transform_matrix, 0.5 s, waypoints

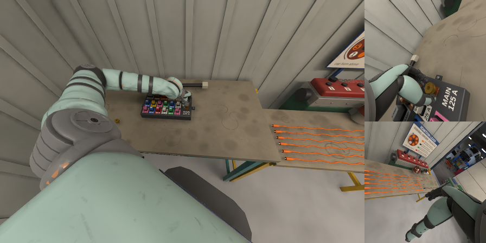R 355 -471 399, 0 0 -100, 91 -42 0, 81, tips 13 -10 103, 18 89 104, 3 90 105. L 464 303 73, -2 -1 -100, -100 0 2, 30, tips 13 -18 104, 17 -61 105, 3 -61 105. Base. Camera 65 42 599, 45 33 -83, 57 -82 -2
right matrix: 0.423 0.906 0.002 0.355 0.906 -0.423 0.000 -0.471 0.000 0.002 -1.000 0.399; gripper: 0.081; thumb: 0.013 -0.010 0.103; index: 0.018 0.089 0.104; middle: 0.003 0.090 0.105
left matrix: 0.001 -1.000 -0.016 0.464 -1.000 -0.001 -0.006 0.303 0.006 0.016 -1.000 0.073; gripper: 0.030; thumb: 0.013 -0.018 0.104; index: 0.017 -0.061 0.105; middle: 0.003 -0.061 0.105
base: 0.000 0.000 0.000

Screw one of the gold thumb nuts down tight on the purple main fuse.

right matrix: 0.422 0.906 0.001 0.356 0.906 -0.422 0.001 -0.472 0.001 0.001 -1.000 0.398
left matrix: 0.839 -0.543 -0.009 0.465 -0.543 -0.840 -0.002 0.303 -0.006 0.006 -1.000 0.073; thumb: 0.012 -0.019 0.105; index: 0.018 -0.060 0.105; middle: 0.003 -0.060 0.105
